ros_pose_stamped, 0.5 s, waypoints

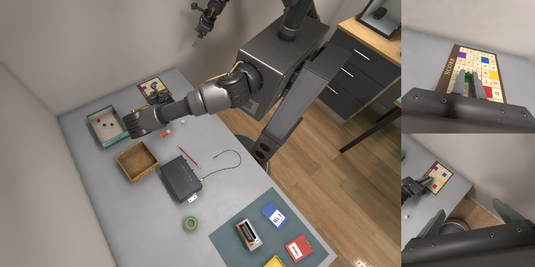R 513 -38 272, 41 21 -89, 58 -81 8, 110. L 574 258 18, 84 -20 -50, -24 -97 0, 16. Base. Camera -151 707 969, 30 -39 -87, -74 -67 4
right_pose: {position: {x: 0.5131, y: -0.0378, z: 0.2717}, orientation: {x: -0.921, y: -0.309, z: -0.236, w: 0.033}}
right_gripper: {position: 0.1100}
left_pose: {position: {x: 0.5736, y: 0.2579, z: 0.0183}, orientation: {x: 0.859, y: -0.103, z: 0.497, w: 0.059}}
left_gripper: {position: 0.0155}
base: {forward: 0.0000, left: 0.0000, turn_left: 0.000}

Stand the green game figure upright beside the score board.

right_pose: {position: {x: 0.5131, y: -0.0377, z: 0.2717}, orientation: {x: -0.921, y: -0.309, z: -0.236, w: 0.033}}
left_pose: {position: {x: 0.5736, y: 0.2586, z: 0.0180}, orientation: {x: 0.860, y: -0.110, z: 0.496, w: 0.057}}
left_gripper: {position: 0.0285}
base: {forward: 0.0000, left: 0.0000, turn_left: -0.001}
